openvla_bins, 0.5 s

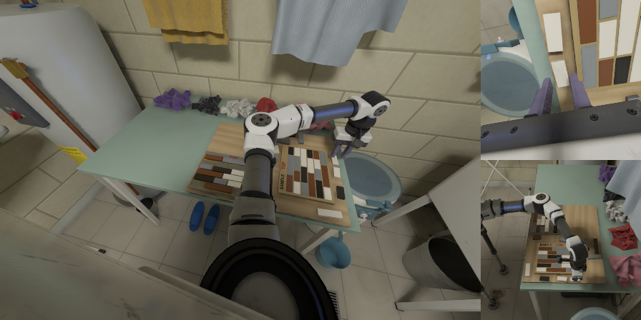R 403 -22 658, 0 66 75, -98 -14 12, 28. Base. Camera 1319, 0 -66 -76

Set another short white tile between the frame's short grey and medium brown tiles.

128 140 143 128 128 128 66 128 128 128
